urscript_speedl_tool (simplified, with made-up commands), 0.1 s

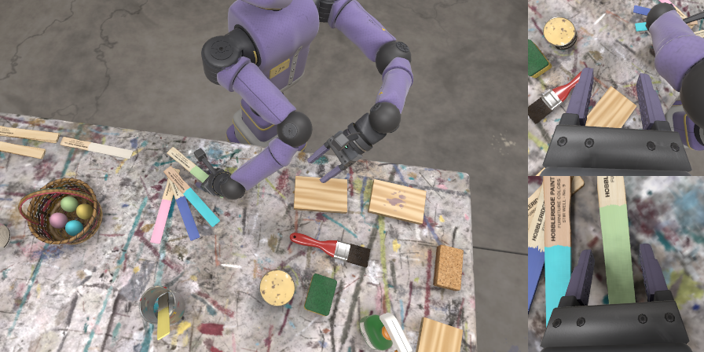R -176 1095 424, -51 74 43, 64 0 77, 46. L 120 835 347, -71 59 -39, -48 1 88, 44. Camera 1113, 0 93 37, 100 1 0

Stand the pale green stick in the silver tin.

right: speedl(in_tool([-0.008, 0.001, 0.010, 0.00, 0.00, 0.00]), a=5)
right: rq_move(82)
left: speedl(in_tool([0.000, 0.000, 0.000, 0.00, 0.00, 0.00]), a=5)
left: rq_move(90)
